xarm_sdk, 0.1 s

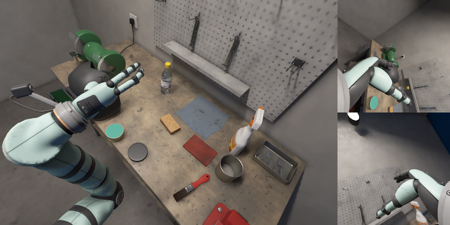R 431 -385 524, 96 -25 -11, -17 -87 47, 81, tips 13 -10 103, 18 89 104, 3 90 105. L 437 -6 421, 54 -83 15, -79 -43 43, 81, tips 13 10 103, 18 -89 104, 3 -89 105. Camera 143 -479 765, 61 -5 -79, 1 -100 8
right.set_servo_cartesian([431.2, -384.9, 523.5, 103.4, -61.1, 64.0])
right.set_gripper_position(850)
right.move_thumb(12.6, -10.4, 103.3)
right.move_index(17.8, 89.0, 104.3)
right.move_middle(3.4, 89.7, 105.3)
left.set_servo_cartesian([437.1, -5.6, 421.1, 71.2, -63.0, 49.7])
left.set_gripper_position(850)
left.move_thumb(12.7, 10.2, 103.3)
left.move_index(17.8, -89.0, 104.3)
left.move_middle(3.4, -89.4, 105.3)

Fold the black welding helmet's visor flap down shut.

right.set_servo_cartesian([444.5, -358.5, 515.9, 108.5, -53.5, 65.6])
right.move_thumb(12.6, -10.3, 103.3)
left.set_servo_cartesian([437.1, -5.5, 421.1, 71.1, -63.0, 49.8])
